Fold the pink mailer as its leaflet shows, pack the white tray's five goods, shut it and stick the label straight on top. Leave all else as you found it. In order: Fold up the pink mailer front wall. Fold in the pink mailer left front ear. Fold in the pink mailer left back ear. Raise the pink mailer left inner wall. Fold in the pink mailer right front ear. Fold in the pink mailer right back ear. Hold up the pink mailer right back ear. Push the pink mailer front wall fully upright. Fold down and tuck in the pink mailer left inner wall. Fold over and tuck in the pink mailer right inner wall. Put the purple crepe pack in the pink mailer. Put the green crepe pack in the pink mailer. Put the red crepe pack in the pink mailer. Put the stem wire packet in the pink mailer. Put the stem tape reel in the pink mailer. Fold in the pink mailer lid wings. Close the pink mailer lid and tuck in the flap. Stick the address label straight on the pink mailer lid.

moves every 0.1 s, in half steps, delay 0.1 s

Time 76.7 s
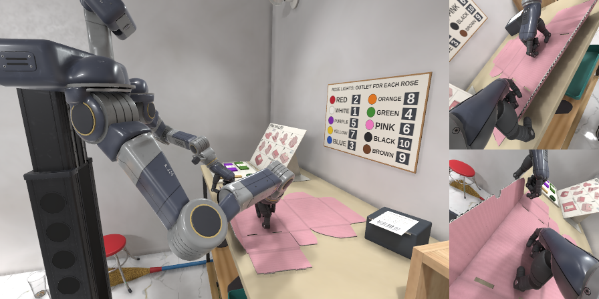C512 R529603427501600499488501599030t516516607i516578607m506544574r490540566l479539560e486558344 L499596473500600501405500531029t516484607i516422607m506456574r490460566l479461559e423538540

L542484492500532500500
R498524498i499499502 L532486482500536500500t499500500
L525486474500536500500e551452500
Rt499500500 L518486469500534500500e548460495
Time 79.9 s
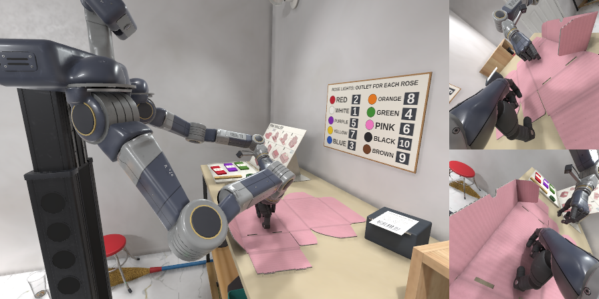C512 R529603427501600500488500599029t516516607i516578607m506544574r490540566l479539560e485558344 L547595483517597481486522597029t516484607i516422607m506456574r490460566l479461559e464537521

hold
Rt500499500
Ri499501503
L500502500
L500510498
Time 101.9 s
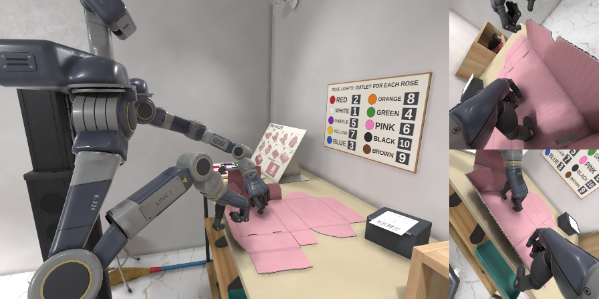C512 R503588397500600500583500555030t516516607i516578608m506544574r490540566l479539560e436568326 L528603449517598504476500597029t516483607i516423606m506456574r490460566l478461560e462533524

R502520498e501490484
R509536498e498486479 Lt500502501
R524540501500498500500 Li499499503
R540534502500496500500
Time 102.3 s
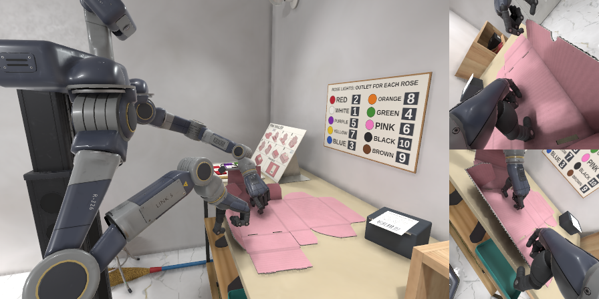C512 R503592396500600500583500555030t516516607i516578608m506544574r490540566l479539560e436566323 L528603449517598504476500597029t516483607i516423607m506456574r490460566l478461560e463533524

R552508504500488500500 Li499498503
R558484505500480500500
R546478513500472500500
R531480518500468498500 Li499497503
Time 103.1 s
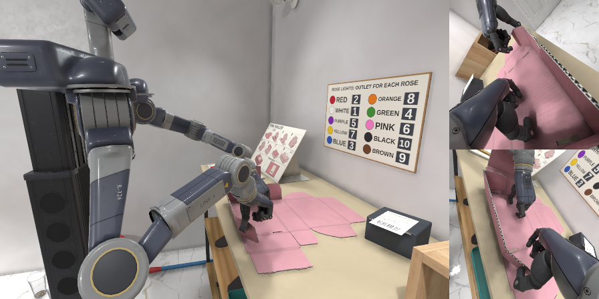C512 R518591402500600500560500580030t516516607i516578608m506544574r490540566l479539560e458563324 L528603449518598504476501597029t516484607i516423607m506456574r490460566l478461560e462533525

R490488541500466500500 Li499495503
R483490544500466500500
R475494544500466500500 Lt500502500
R467500542500466500500
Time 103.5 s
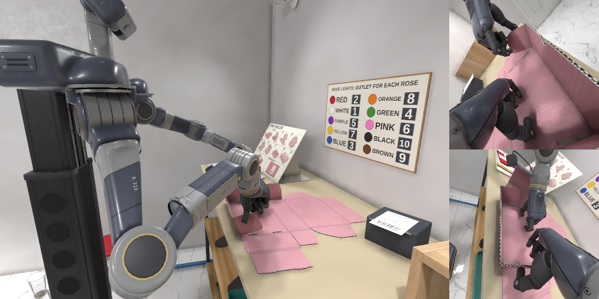C512 R517588410500600500540500592030t515516607i516578608m506544574r490540566l479539560e468559325 L528603449517598504476501597029t516484607i516423607m506456574r490460566l478461560e462533525

R464508540500466500500t501500500 Li499494503
R460514539502466500500e522494513
R454522538502466502500t505502500
R457526530500468500500t503501500
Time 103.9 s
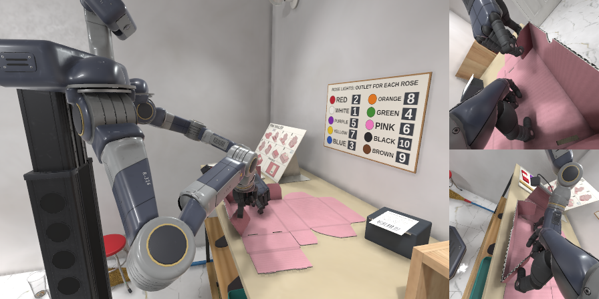C512 R510589418500600500515500599031t514515607i516578608m506544574r490540566l479539560e474557328 L528603449518598503477501597029t516484607i516423607m506456574r490460566l478461560e462533525

R463526521500472500500 Li499493503
R475520513500480500500
R495496507502488500500
R518468504506496501500
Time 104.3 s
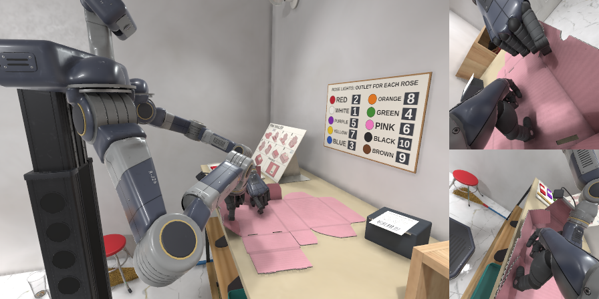C512 R502594424500600500492500600030t517516607i516578608m506544574r490540566l479539560e476558330 L528603449518598503476501597029t516484607i516423607m506456574r490460566l478461560e462533525

R541440500508500502500t500501500
R556426497508500502500t499501499
R577438481511500498500t499500500 Lt501503501i499493504
R597462462513500495500e515476489
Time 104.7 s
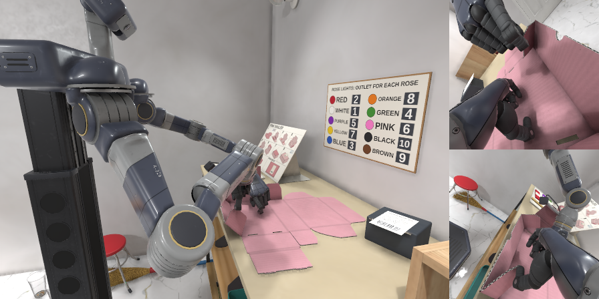C512 R509583425499600505488495599029t517517607i516578608m506544574r490540566l479539560e482554331 L528603449518598503476501597029t516483607i516423607m506456574r490460566l478461560e462533525

R608484448514500491500t499499500e507482487 Li499492504
R614498441514500491500e505488493
R612506439512500490500
R608514440513500488500
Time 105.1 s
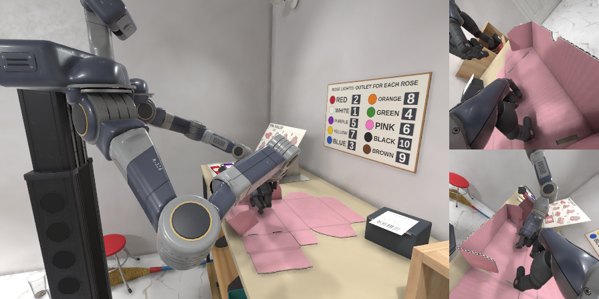C512 R531578415505599515488485598029t516516607i516578608m506544574r490540566l479539560e484549329 L528603449518598503477501597029t516483607i516423607m506456574r490460566l478461560e462533525

R594534447511500486500 Lt500504501
R579556452507500485500
R560572463503500486500
R545574470500500488500e503510517 Li498491503
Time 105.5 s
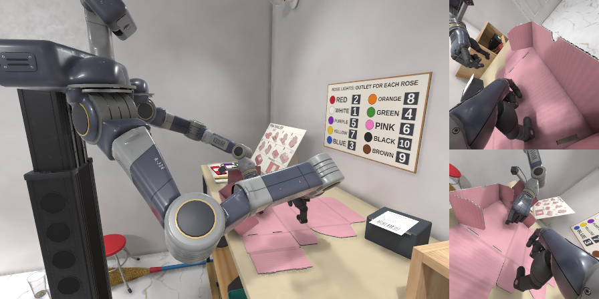C512 R551583405512597523486479597030t516516607i516578608m506544574r490540566l479539560e486550332 L528603449518598503477501597029t516483607i516423607m506456574r490460566l478461560e462533525

R529562479500500490500e502508513
R519544485500500492500e500506508
R509522494 Lt500504500
hold
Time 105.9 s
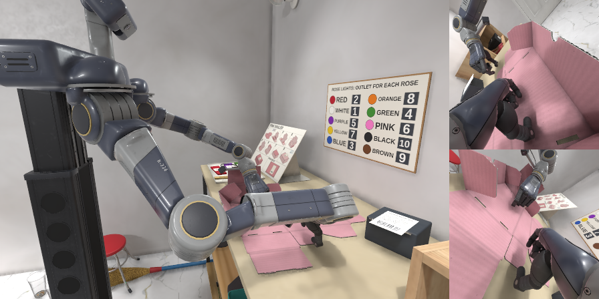C512 R560598399520595524484479596030t516516607i516578608m506544574r490540566l479539560e487552335 L528603449517598503477501597029t516484607i516422607m506456574r490460566l478461560e462533525

hold
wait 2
R502502500 Lt500505500
R504502503
hold
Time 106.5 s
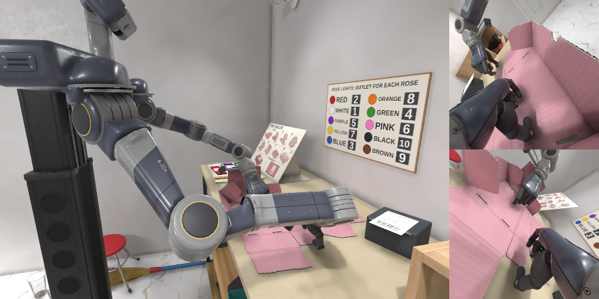C512 R561599399521595524484479596030t516516607i516578608m506544574r490540566l479539560e487552335 L528603449518598503476501597029t516484607i516422607m506456574r490460566l478461560e462533525

Li498492504
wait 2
R500508500
R500518502
R499522504
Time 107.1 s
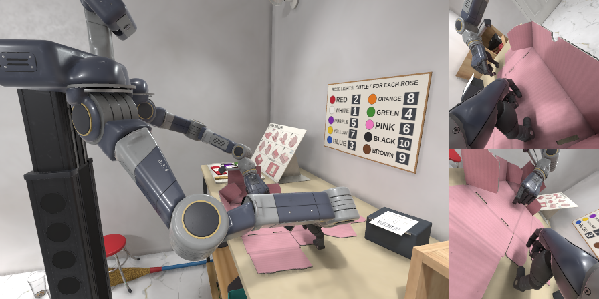C512 R561599399521595524484479596030t516516607i516578608m506544574r490540566l479539560e487552336 L528603449518598503476501597029t516484607i516422608m506456574r490460566l478461560e462533525

R499518506 Li498491503
R498510510
R497508516
R496508520
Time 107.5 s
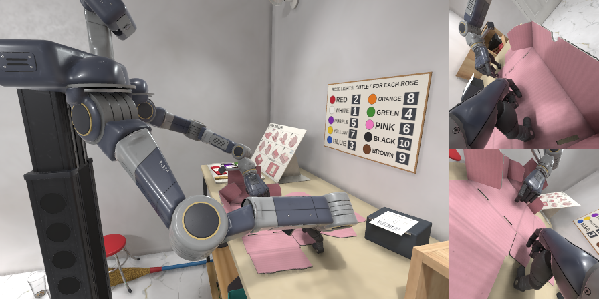C512 R561602400521595524484479597029t515516607i516578608m506544574r490540566l479539560e487553337 L528603449518598503476501597029t516484607i516422608m506456574r490460566l478461560e462533525

R496506520 Lt501505499
R497502516
R497498514t502500500
R498488512
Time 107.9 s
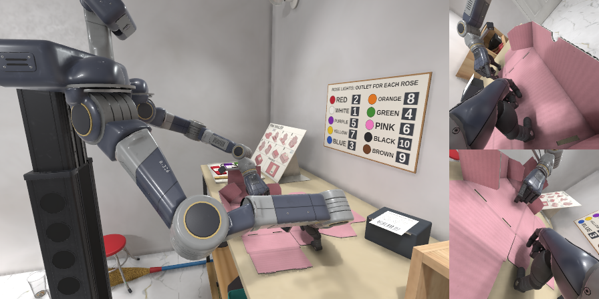C512 R561602402521595523484480597031t515515607i516578608m506544574r490540566l479539560e487553338 L528603449518598503476501597030t516484607i516422607m506456574r490460566l478461560e462533525

R495478513t501502500
R494464519t501503499 Lt500503499
R492454529502498500500t501504498
R491450547e513484498
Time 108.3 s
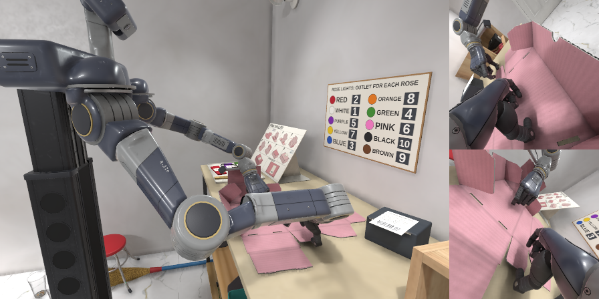C512 R561598403521595523484480597033t516513609i516578608m506544574r490540566l479539560e487552337 L529603449518598503476501597030t516485607i516422607m506456574r490460566l478461560e462533525

R487452565t500505498
R484468582t501506498 Lt500502499
R481492594500500502500t501505498
R484524593494500501500
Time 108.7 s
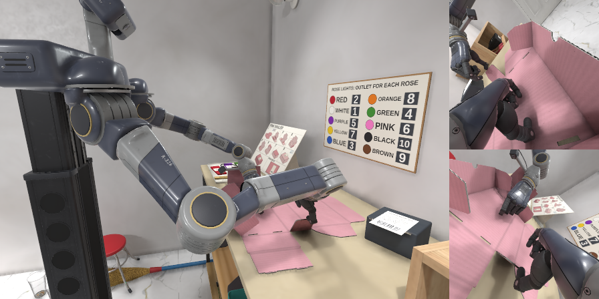C512 R559585413522595524484480597029t515517606i516578608m506544574r490540566l479539560e491548338 L528603449518598503476501597030t516485607i516422607m506456574r490460566l478461560e462534525

R488546581490502500500e516502540
R491558564490504500500t503496501e513504537 Li499492503
R491554545492504498500t501497501e508506532 Li499493503
R493550527494502499500t501497501
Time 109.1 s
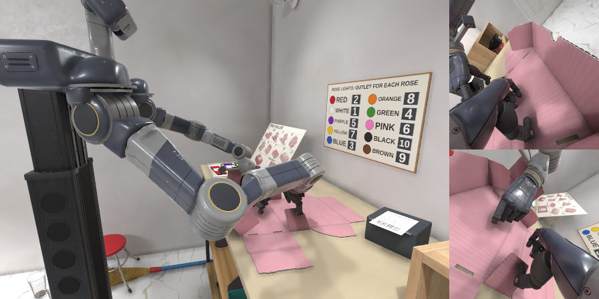C512 R557591429522596518485486598026t516520605i516578608m506544574r490540566l479539560e495548347 L528603449517598503476502597030t516484607i516421607m506456574r490460566l478461560e462534525

R497538514494502499500t500497501 Li499493504
R499508504
R501478496 Li499494504
R504454493t499499500
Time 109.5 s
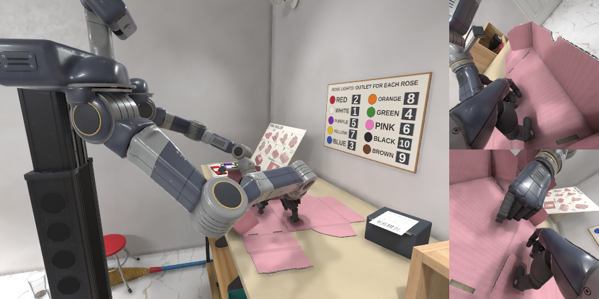C512 R556600434522597512487491599029t517516607i516578608m506544574r490540566l479539560e496549350 L528603449518598503476501597030t516484607i516421607m506456574r490460566l478461560e462533525

R504438493
R502434492t499500500
R501440494e513474486
R501454494t500501500e511476488
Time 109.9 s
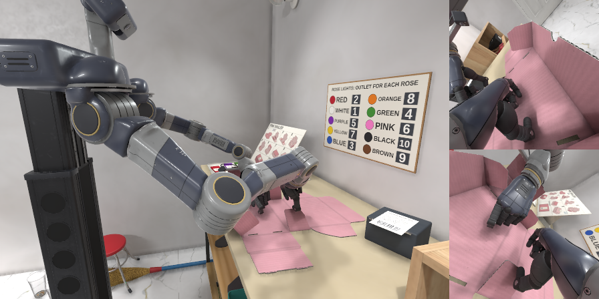C512 R556588433523597512487491599031t516515607i516578608m506544574r490540566l479539560e497546347 L528603449518598503476501597030t516484607i516421607m506456574r490460566l478461560e462533525

R501468496 Li499494504
R500484498
hold
hold
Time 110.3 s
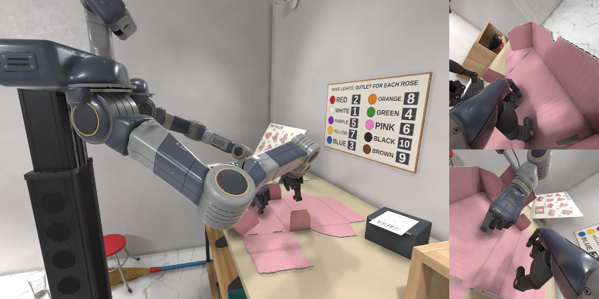C512 R556580432523597512487491599030t516516607i516578608m506544574r490540566l479539560e499542345 L528603449518598503476502597030t516484607i516422608m506456574r490460566l478461560e462533525

hold
Li499495504
R501500496t500504499i500496500 L498518502
R505500485498500500500t501512499i501489500 L496502497i499495503
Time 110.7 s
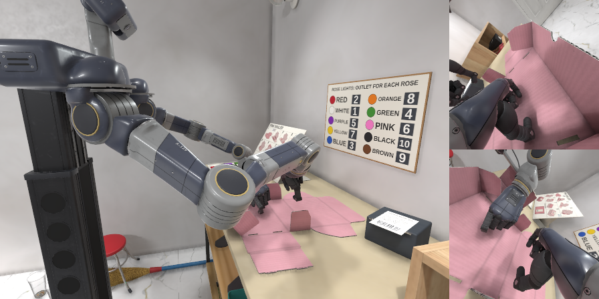C512 R556580432523597512487491599030t516516607i516578608m506544574r490540566l479539560e499542345 L528603449518598503476502597030t516484607i516422608m506456574r490460566l478461560e462534525

R510500469496498501500t501512500i501488500 L494486489
R516498450493498503500t501505499i501496498m500500499r500500499l500500499 L489480461t500500499
R519498436491498502500t500496500i501498500m500499500r499500500 L486484438t500499499i500501499
R518500432489500502500t500502500i500498500m500499500 L486506448t500499500i501504498e527496475
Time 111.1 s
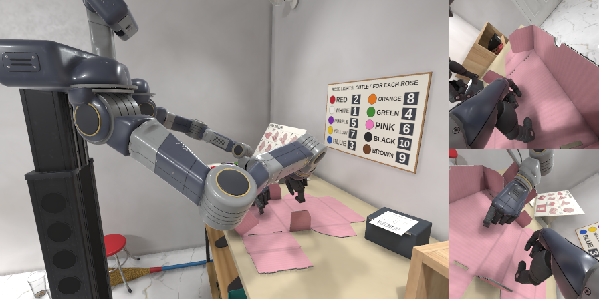C512 R559581426522597509486494599013t517527606i517567607m506544574r490540566l479539560e499541343 L528601446517599504477500597033t516485607i515417611m506456574r490460566l478461560e464532524

R516506442492500500500t500503498i501490497m500500499r500500499l500500499 L491528472i501505498e514508480
R511516465494498501500t500501500i500498500m500501500r501500500l500500501 L496534491i501503498e503520486
R502524488t500503499i500497499l501500500 L496530499e500518492
R498518500t500501501i499503502m500500501r500500501l501500501 L494532501
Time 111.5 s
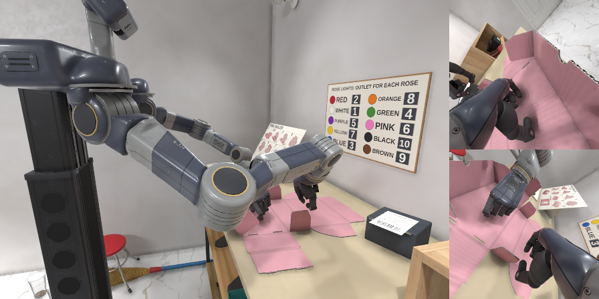C512 R562582413521598504485499599009t517528605i518562606m506543573r490540565l478539559e498539340 L527603438518598504476501597029t516484607i516423607m506456574r490460566l478461560e467532520

Li500500501
hold
hold
R502502500 Li500501502
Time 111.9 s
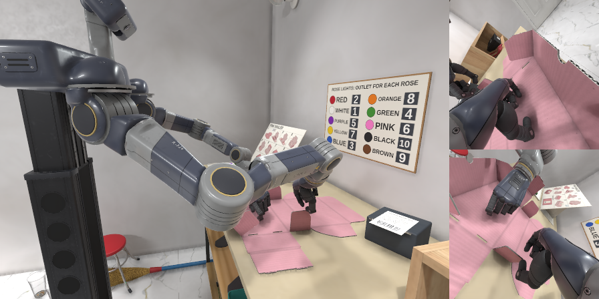C512 R562584413521598503485500599010t517529606i518564608m506543574r490540566l479539560e498540341 L526603438517598504476500597029t515483607i516422606m506456574r490460566l478461560e468532520

hold
R502508500
R502520500e500502502 Lt501501501i500500503
R502528500e497504504
R502530500
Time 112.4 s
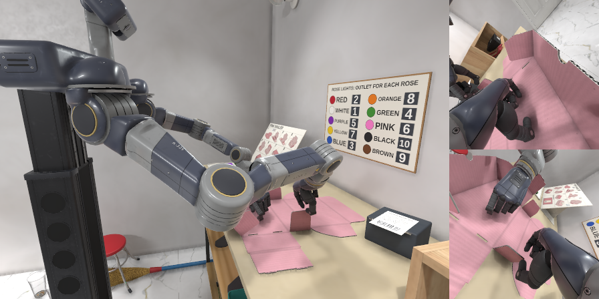C512 R562586414520598503485500599010t517529606i518564608m506543574r490540566l479539560e498541341 L527603438517598504476500597029t516484607i516422607m506456574r490460566l478461560e468532520

R500530500
R500528500
R500520498
R502510498
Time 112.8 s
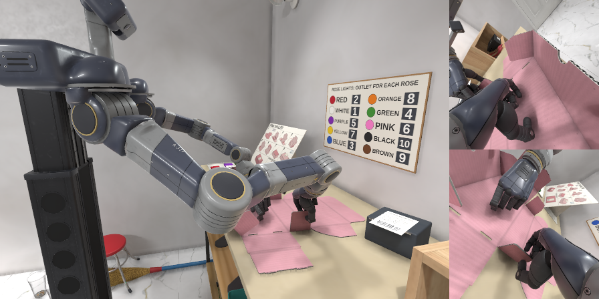C512 R562593414520598503485500599010t517529606i518564608m506543574r490540566l479539560e497543343 L527603438518598504476500597029t516484607i516423607m506456574r490460566l478461560e468532520

Lt502501500
R500500500 Li500499503
hold
Rt501505500i501495500 Lt502501501
hold
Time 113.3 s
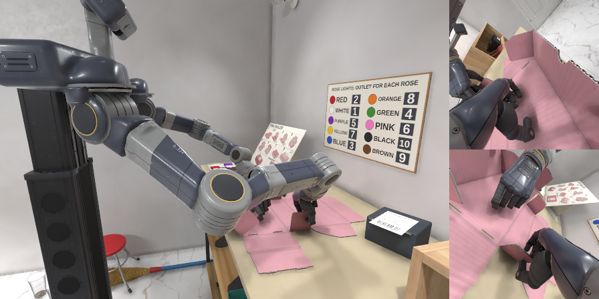C512 R562594414521598503485500599010t517529606i518564608m506543574r490540566l479539560e497543343 L527603438518598504476501597029t516484607i516423607m506456574r490460566l478461560e468532520

Rt500504500i500495500
Rt500502500i500495500 Li500498504
Rt500497500i501495500 Li499498504
Ri501495500
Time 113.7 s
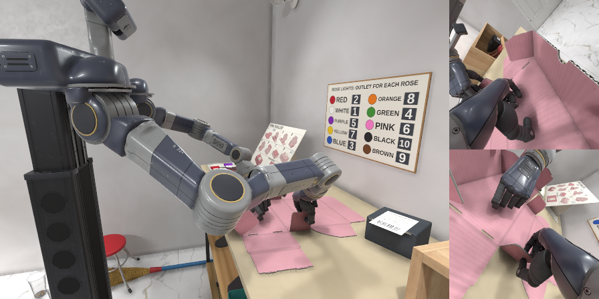C512 R562594414521598503485500599003t518533607i518559608m506543574r490540566l479539560e497543343 L527603438518598504476501597029t516484607i516423607m506456574r490460566l478461560e468532520

Ri501495500 Li499497503
Rt500502499i500499499
Rt501509497i501495496m500500498r500500498l500500498
Rt500505500i500498500m500501500r500500499l500499500
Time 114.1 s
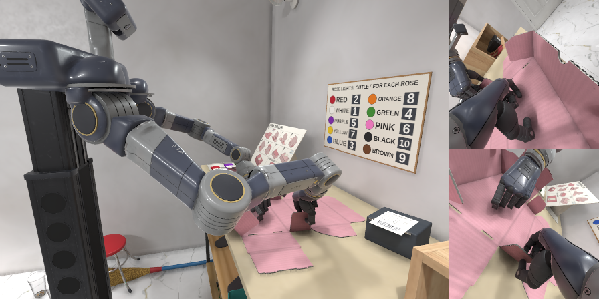C512 R562594414521598503485500599003t518531606i519553608m506543574r490540566l479539560e497543343 L527603438518598503476501597029t516484607i516423607m506456574r490460566l478461560e468532520

Rt500501500i500500501m500500501 Li499496503
Rt501506497i501496498m500499499r500500499l500500499 Lt502500500
Rt501512493i502490493m500500497r500500497l501500497
Rt502515491i502488491m500500497
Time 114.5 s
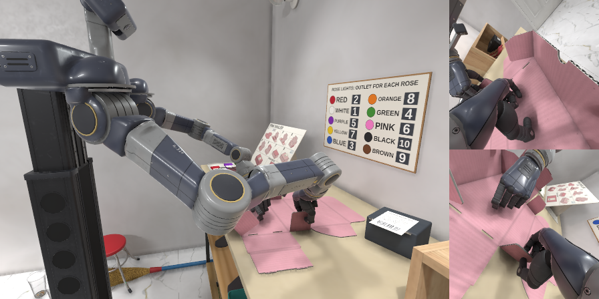C512 R562594414521598503485500599000t518535606i520551607m506544574r490540565l479539559e497543343 L527603438518598503476501597029t516484607i516423607m506456574r490460566l478461560e468532520

R494494499500500498500m500500497r500500497l501500497
R478482496497500493500t502516491i503486491m500500497r500500497 Li499496504
R465476493496502489500m500500497l500500498
R453478491496502489500t502516491m500500497r500500497l500500498e470508455
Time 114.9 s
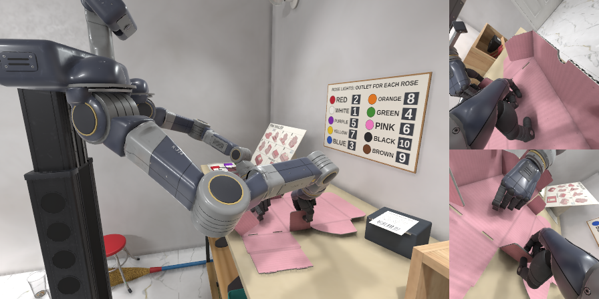C512 R561592414523597503485501599000t518536606i520550607m506545570r490540561l479539555e496544341 L527603438518598503477501597029t516484607i516422607m506456574r490460566l478461560e468532520

R445486489496502489500m500500497l500501498e466510455
R441492490496502489500 Lt503501501i499496504
R441504490496502489500t502517490i503486489m500500497r500501498l500501498
R443516489494502489500
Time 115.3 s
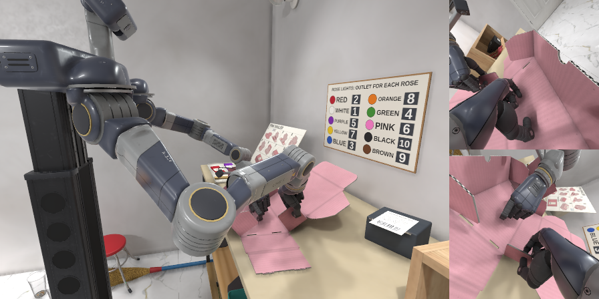C512 R551588412533594500486505599000t518536606i519550607m506545567r491540559l479540553e489546332 L526603437518598503477501597029t515484607i516422607m506456574r490460566l478461560e468532520

R449526490494502491500
R461534490495502493500m500500498r499501499l500501499
R475536493497502495500 Lt504502501
R489538494
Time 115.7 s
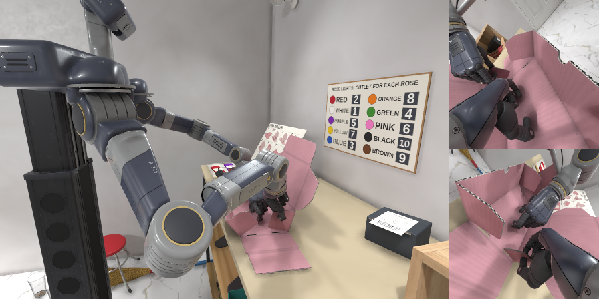C512 R541591411541591497488508599000t517536606i520550607m506545564r490541557l479540551e480552327 L526603437518598503477501597029t515483607i516422607m506456574r490460566l478461560e468533520

R499534494r500502499l500501500
R505528493 Li498496504
hold
hold
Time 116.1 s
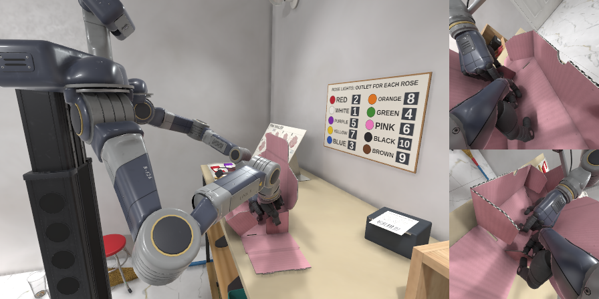C512 R538594410542591497489508599000t518536606i520550606m507546562r490543556l478542551e476554326 L526603437518598503477501597029t515484607i516422607m506456574r490460566l478461560e468533520

R511520494500498498500e495500497 L496512509i499495504
R511518494505496497500 L493488515t505502501
R509518494507498495500 L492454521t501501501i500499502
R505518495507498495500 L489418524500500500500t498494500i502509497m500500499r500500499l500500499e487452534
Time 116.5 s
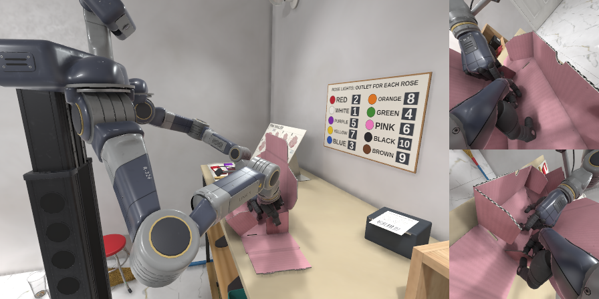C512 R538594410544590499487507599000t518535606i520550605m506546562r490543556l478542551e475554326 L525602438517598503477501597032t518485608i515419610m506456574r490460566l478461560e467532521

R501518494507494493500 L482398527500502500500t497488498i502516494m500500497r500500497l501500497e485442536
R501518494510494492500 L473402525t497500499i500501498m500500501r500500501l501500500e478444536
R501518496512494492500 L442434515500504500500l500500501e466460538
R501518496512494492500 L410472502500506502500i499493501r500500502e458478537
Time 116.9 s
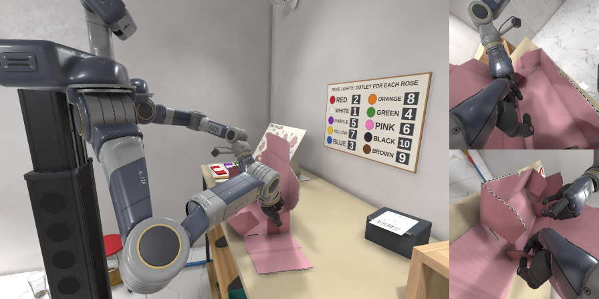C512 R539593410549587507484501599000t518535606i520549606m506547562r490543556l478542551e471557324 L521582444518598504478500597020t516478607i517429607m506456572r490460564l479461558e463521529

R500518498512494492500 L393500495500506502500t500502500e457490530
R500518498512494492500 L395518493500506500500
R500518498512492492500 L420544494
R500518498512492490500 L450564494500502502500
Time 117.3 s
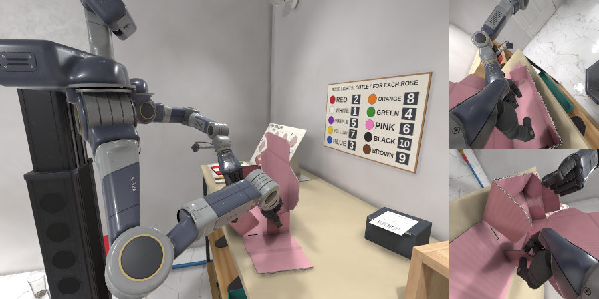C512 R539593411554583517480493598000t518535606i520549606m506547562r490543556l478542551e465560324 L500580444518598503482501598029t516484607i516422608m506456575r490460566l478461559e453518536

R500518500512494492500 L482566496e495532495
R500518500510494492500 L506552501
R500518500509494494500 L533520507
R498518502509494496500 L550488506
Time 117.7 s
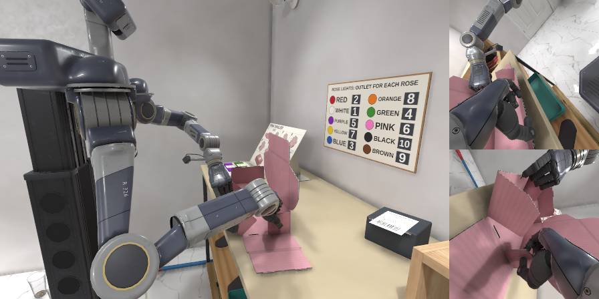C512 R539593410558577525476488596000t518535606i520549607m506547562r490543556l478542551e459563325 L493591443517599502483501598029t518484607i516423607m506456575r490460566l478461559e451524536

R498518502509494496500 L552480506t496500500
R497518504507494495500 L542488506t494500500
R495518503506494491500 L525498505t493500500
R495518503507492487500
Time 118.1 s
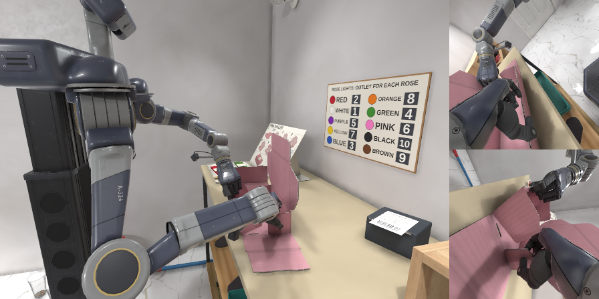C512 R539593410562572532472482594000t518535607i520549607m506547562r490543556l478542551e456565326 L502589444517599502482501598030t519484607i516422607m506456575r490460566l478461559e454523535

R495518503507492483500 Lt494499499
R495516503507492483500e474518517 L505508503t493499499
R497516504507490483500e478518518
R497518504506490481500e477520522 Lt493499499
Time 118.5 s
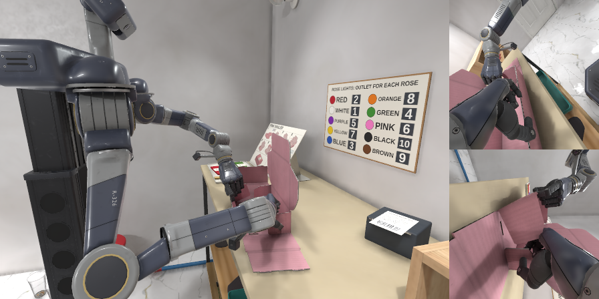C512 R539593410568563537467481592000t518535607i520549607m506546562r490543556l478542551e450568329 L503588444517599502481502598030t517484607i516422607m506456575r490460566l478461559e454523535

R495518505506492481500e475520526 Li500500502
R496518507506492481500
Lt493499499
R494520509
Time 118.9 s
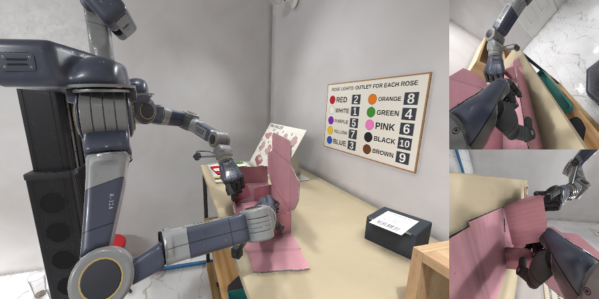C512 R540592410571555543461479590000t519535607i520549607m506546563r490543556l478542551e448570331 L504588444517598501480502598030t517484607i516422607m506456575r490460566l478461559e454523535

hold
hold
Lt493499499
R494520511499498494500 Li500501502
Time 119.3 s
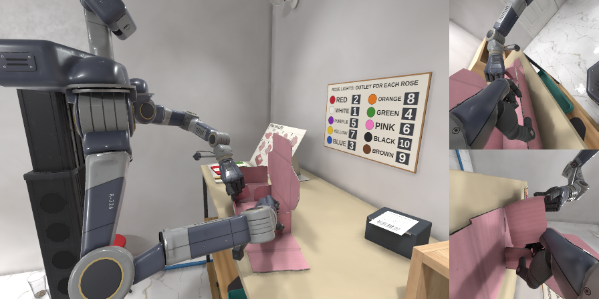C512 R540592410571555544460480590000t519535607i520549607m506546563r490543556l478542551e448570331 L504588444517598501480503598030t516484607i516422607m506456575r490460566l478461559e454523535

R496520511500498502500
R496518509500498510500
R498518508499500514500 L500510502t493498499
R498516508498498512500 L508508502
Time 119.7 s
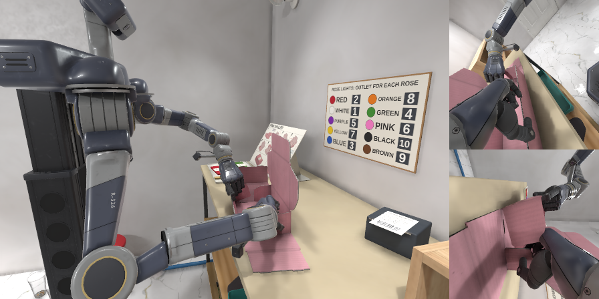C512 R539592410568559544461478590000t518534607i520549607m506546562r490543556l478542551e450569330 L504588444517598501480503598030t516484607i516422607m506456575r490460566l478461559e453523535

L520506504
L530506504t492498499i500500502e521496488
L530508504e523494486
L522510502
